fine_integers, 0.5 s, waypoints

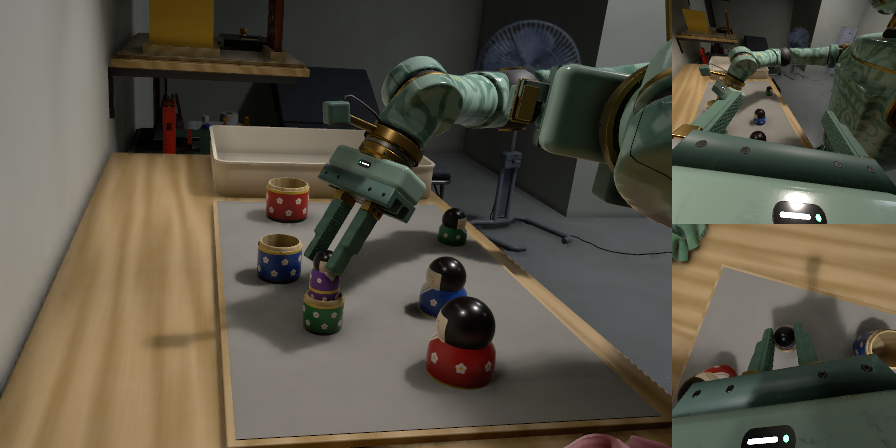R 604 95 96, 36 47 -81, 81 -59 2, 26. L 378 268 300, 6 -99 -13, -99 -5 -9, 110. Camera 463 762 367, 19 -93 -32, -97 -22 7
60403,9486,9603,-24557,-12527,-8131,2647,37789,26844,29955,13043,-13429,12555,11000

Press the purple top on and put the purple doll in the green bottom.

60446,9473,7700,-24559,-12525,-8142,5047,37792,26839,29951,13042,-13426,12555,11000
